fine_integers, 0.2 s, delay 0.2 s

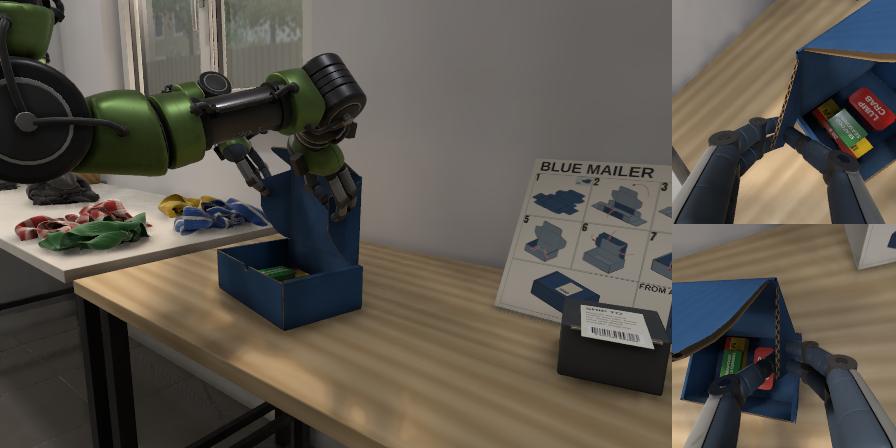R 539 -91 188, 49 21 -85, 19 -97 -14, 0, tips 0 -7 144, 12 8 146, -12 7 146. L 553 186 187, 51 -21 -84, -60 -78 -18, 0, tips 0 6 144, 12 -7 144, -12 -10 145. Base. Camera 77 -726 330, 58 79 -21, 81 -59 1
53926,-9055,18796,-28489,-2146,-7755,0,0,-692,14450,1151,819,14623,-1151,699,14603,55318,18608,18685,28086,-10370,8957,0,0,620,14384,1152,-739,14438,-1151,-989,14550,0,0,0

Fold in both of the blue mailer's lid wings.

53153,-8740,18421,-28363,-1665,-8846,0,0,1508,13150,1151,-1077,13688,-1151,-1134,13672,53432,16690,18444,28637,-5393,9021,0,0,-1506,13130,1152,569,13834,-1151,826,13731,-2,-3,0
